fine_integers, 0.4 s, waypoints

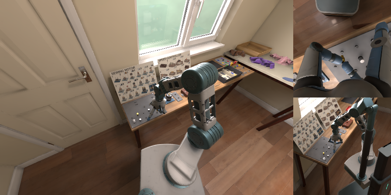R 465 65 784, 0 0 -100, 67 74 0, 5, tips 0 -12 128, 117 0 144, 0 12 127, -115 0 145. Base. Head -1 50. Camera 17 162 1496, 64 -1 -77, -1 -100 0
46548,6504,78411,-11333,-29284,48,549,0,-1212,12753,11709,0,14405,0,1237,12729,-11525,0,14540,0,0,0,-114,8741

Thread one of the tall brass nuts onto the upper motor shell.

46551,6507,79003,-11334,-29284,48,0,0,-697,12347,10574,0,15222,0,441,12094,-10631,0,15137,15,1,-1,-110,8742
